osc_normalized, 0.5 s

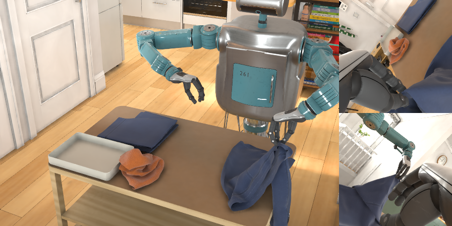R 448 -149 1042, 20 54 -82, 27 77 58, 27, tips 15 26 124, 21 67 125, 4 68 125. L 652 228 1054, 17 -9 -98, 1 100 -9, 1, tips 15 -36 126, 22 -52 126, 4 -51 126. Base. Camera 1934 425 1829, -80 -38 -47, -43 90 0

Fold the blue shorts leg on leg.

[0.000, 0.000, 0.000, 0.000, 0.000, 0.000, 0.44, 0.000, 0.000, 0.000, 0.000, 0.000, 0.000, 0.000, 0.000, 0.000, -0.061, -0.035, 0.061, 0.015, -0.034, -0.036, 1.00, 0.000, 0.000, 0.000, 0.000, 0.000, 0.000, 0.000, 0.000, 0.000, 0.000, 0.000, 0.000]
